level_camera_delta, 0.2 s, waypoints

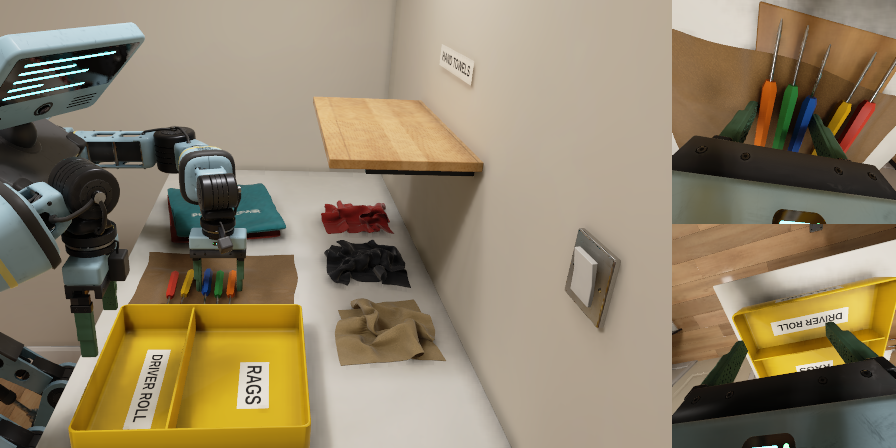R -313 500 748, 0 100 0, -10 0 99, 110. L -209 638 1119, 0 100 1, -99 0 -10, 72. Base. Camera 661, 2 40 92, 100 -5 0

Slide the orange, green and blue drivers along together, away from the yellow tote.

L500500500500500500497 B500500500
